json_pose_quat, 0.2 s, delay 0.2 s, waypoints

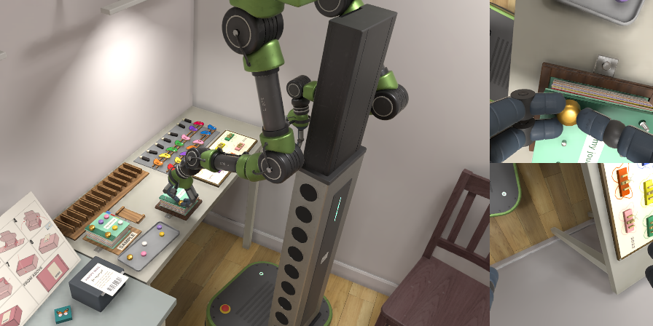R 189 -222 189, 41 0 -91, 91 0 41, 126, tips 0 -75 146, 12 74 147, -12 74 147. L 313 245 54, 0 0 -100, 93 36 0, 9, tips 0 13 128, 12 -13 130, -12 -13 131. Base. Camera -586 1140 1179, 47 -66 -59, -78 -62 8
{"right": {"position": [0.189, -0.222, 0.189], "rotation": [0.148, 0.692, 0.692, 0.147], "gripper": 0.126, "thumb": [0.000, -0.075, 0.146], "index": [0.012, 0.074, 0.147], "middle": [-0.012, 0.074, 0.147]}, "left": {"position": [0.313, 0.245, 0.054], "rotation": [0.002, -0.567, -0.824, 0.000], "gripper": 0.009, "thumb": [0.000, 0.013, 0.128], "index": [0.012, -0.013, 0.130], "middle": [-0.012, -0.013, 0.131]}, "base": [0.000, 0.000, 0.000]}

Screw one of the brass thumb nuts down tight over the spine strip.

{"right": {"position": [0.190, -0.221, 0.189], "rotation": [0.144, 0.692, 0.692, 0.146]}, "left": {"position": [0.314, 0.246, 0.053], "rotation": [-0.001, -0.567, -0.824, 0.000], "gripper": 0.012, "thumb": [0.000, 0.015, 0.128], "index": [0.012, -0.015, 0.130], "middle": [-0.012, -0.016, 0.131]}}
